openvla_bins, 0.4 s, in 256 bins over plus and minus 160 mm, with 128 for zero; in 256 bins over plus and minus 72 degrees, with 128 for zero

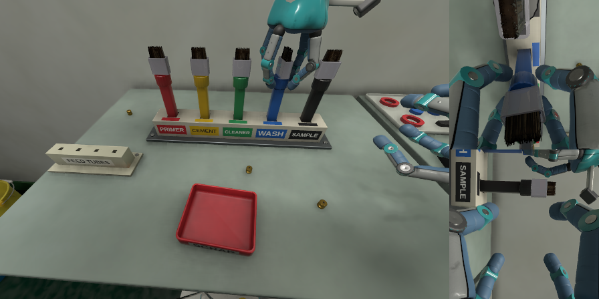R 248 -41 217, -38 -62 69, 62 -72 -30, 68, tips 0 -41 123, 41 0 123, 0 41 123, -41 0 123. L 105 -133 303, -1 69 73, 62 58 -54, 36, tips 0 24 123, 24 0 123, 0 -25 123, -25 0 123. Base. Head 12 46. Camera 269, 0 -69 -72

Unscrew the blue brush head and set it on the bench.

128 128 128 128 128 128 138 128 128 128 128 128 128 128 128 128 128 128 128 128 128 128 127 183 186 72 128 128 128 128 128 128 128 128 128 128 128 128 128 128 128 128 128
